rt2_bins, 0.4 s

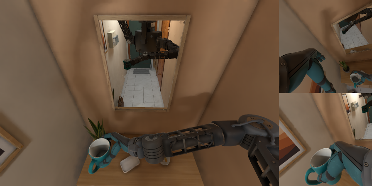R 500 0 625, 5 88 -48, 100 -6 0, 70, tips 15 5 124, 20 90 125, 4 91 125, -13 90 121. L 455 72 1116, -1 0 -100, -100 0 1, 96, tips 15 12 123, 21 -106 124, 4 -106 125, -13 -107 122. Base. Camera 237 -40 1082, 71 -37 -59, -46 -89 0

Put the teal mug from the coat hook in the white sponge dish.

0 128 128 97 128 128 128 108 128 128 128 128 128 128 128 128 128 128 128 128 128 128 98 128 128 128 0 128 128 128 128 128 128 128 128 128 128 128 128 128 128 128
